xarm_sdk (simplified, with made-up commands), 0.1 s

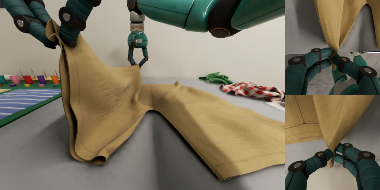R 677 -157 871, 24 -7 -97, 41 91 3, 0, tips 0 -6 143, 12 7 145, -12 7 145. L 340 25 945, -1 -1 -100, -39 -92 1, 0, tips 0 5 142, 12 -9 145, -12 -9 145. Base. Head -17 23. Camera 182 -27 923, 88 -27 -39, -30 -96 0
right.set_servo_cartesian([677.1, -157.2, 870.8, 178.0, 14.4, 155.3])
right.set_gripper_position(0)
right.move_thumb(0.0, -5.8, 142.6)
right.move_index(11.5, 6.8, 145.4)
right.move_middle(-11.5, 7.4, 145.3)
left.set_servo_cartesian([339.9, 25.5, 945.3, 179.6, 0.2, -22.9])
left.set_gripper_position(0)
left.move_thumb(0.0, 5.3, 141.9)
left.move_index(11.5, -8.5, 144.9)
left.move_middle(-11.5, -9.1, 145.2)
base.move(0.0, 0.0, 0.0)
head.move(-17.2, 22.9)

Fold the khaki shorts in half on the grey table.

right.set_servo_cartesian([676.8, -157.7, 871.2, 177.9, 14.4, 155.3])
right.move_thumb(0.0, 0.3, 139.6)
right.move_index(11.5, 0.9, 143.0)
right.move_middle(-11.5, 1.4, 143.0)
left.set_servo_cartesian([339.5, 24.8, 945.6, 179.6, 0.1, -22.9])
left.move_thumb(0.0, -13.4, 131.0)
left.move_index(11.5, 8.3, 136.7)
left.move_middle(-11.5, 7.6, 136.8)
base.move(-10.1, -24.4, 0.9)
